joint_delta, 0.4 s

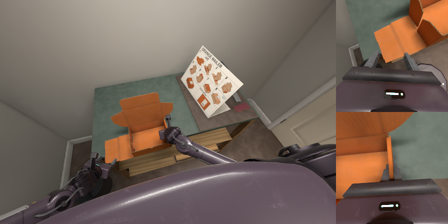R joints -1 23 -44 95 15 -56 36, 463 -110 41, 53 -1 -85, -1 -100 1, 9. L joints 28 70 -95 112 18 -31 53, 382 241 63, 61 -17 -77, -45 -88 -16, 70. Torso joints 943. Base. Head -16 56. Camera 122 -18 781, 53 -15 -83, -27 -96 0

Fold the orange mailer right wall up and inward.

R499499502499498503501496 L424457450434742533534500 T501 B500500500
